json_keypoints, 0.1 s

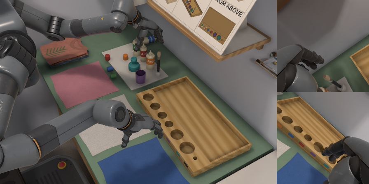R 339 -400 150, 0 0 -100, 100 0 0, 96, tips 17 -13 122, 29 106 124, 6 107 125, -18 107 121. L 596 -63 230, 0 0 -100, -100 0 0, 96, tips 17 13 122, 29 -106 123, 6 -107 125, -18 -107 121. Camera -12 -966 991, 38 62 -69, 85 -53 -1
{"right": {"points": [339.4, -400.0, 269.8, 281.3, -400.2, 149.8, 397.3, -400.0, 149.8], "thumb": [16.8, -12.7, 121.9], "index": [29.1, 105.9, 123.5], "middle": [5.6, 107.0, 124.6], "ring": [-18.0, 106.8, 121.1]}, "left": {"points": [596.4, -63.2, 349.6, 538.4, -63.2, 229.7, 654.4, -63.2, 229.6], "thumb": [16.9, 12.6, 122.0], "index": [29.1, -106.0, 123.5], "middle": [5.6, -106.9, 124.6], "ring": [-18.0, -107.0, 121.0]}}

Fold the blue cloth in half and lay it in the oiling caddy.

{"right": {"points": [337.1, -401.5, 269.6, 279.0, -401.7, 149.7, 395.0, -401.5, 149.6]}, "left": {"points": [595.2, -72.9, 349.5, 537.2, -71.7, 229.5, 653.2, -73.8, 229.5]}}
